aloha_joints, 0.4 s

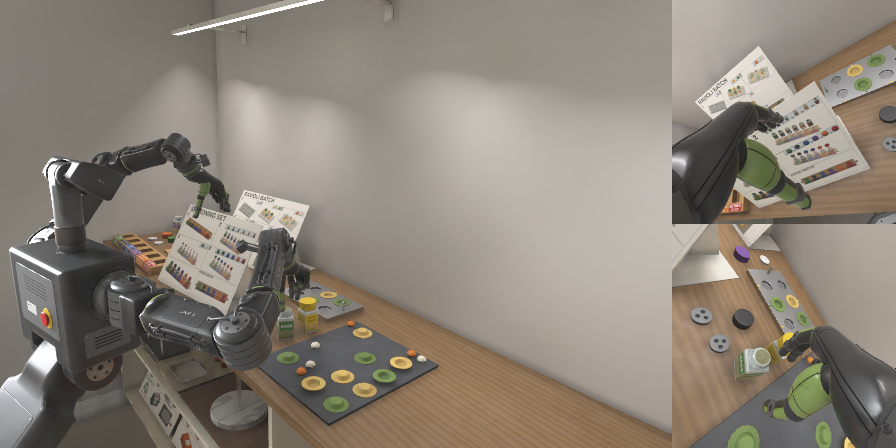R joints 89 87 -66 121 91 -74 17, 405 -347 129, 2 -1 -100, 95 32 1, 62, tips 15 8 125, 24 85 125, 6 85 125, -9 40 66, -21 40 59. L joints 133 15 -85 89 96 -97 75, 426 -13 317, 0 0 -100, -100 0 0, 96, tips 15 12 123, 21 -106 124, 4 -106 125, -13 -107 122, -28 -104 102. Torso joints 334. Base. Camera -457 -1135 645, 78 58 -25, 60 -80 3
[2.328, 0.255, -1.487, 1.547, 1.679, -1.685, 1.304, 1.00, 0.015, 0.012, 0.123, 0.021, -0.106, 0.124, 0.004, -0.106, 0.125, -0.013, -0.107, 0.122, -0.028, -0.104, 0.102, 1.559, 1.525, -1.147, 2.114, 1.586, -1.292, 0.295, 0.65, 0.015, 0.008, 0.125, 0.024, 0.085, 0.125, 0.006, 0.085, 0.125, -0.009, 0.040, 0.066, -0.021, 0.040, 0.059, 0.334, 0.000, 0.000, 0.000]

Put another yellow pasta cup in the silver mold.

[2.329, 0.255, -1.487, 1.545, 1.679, -1.685, 1.303, 1.00, 0.015, 0.012, 0.123, 0.021, -0.106, 0.124, 0.004, -0.106, 0.125, -0.013, -0.107, 0.122, -0.028, -0.104, 0.102, 1.544, 1.844, -1.160, 2.119, 1.755, -1.245, 0.018, 0.65, 0.015, 0.008, 0.125, 0.024, 0.085, 0.125, 0.006, 0.085, 0.125, -0.009, 0.040, 0.066, -0.021, 0.040, 0.059, 0.333, 0.000, 0.000, 0.000]
